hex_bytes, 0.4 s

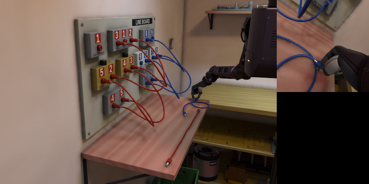R 358 522 1528, -8 99 -12, -83 0 56, 3, tips 15 28 104, 13 50 105, 6 38 53, -9 35 47, -18 35 42. Base. Camera 547, 0 30 95, 100 0 0

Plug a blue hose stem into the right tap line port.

800800800800800800FFF800800800800800800800800800800800800800800800800800800
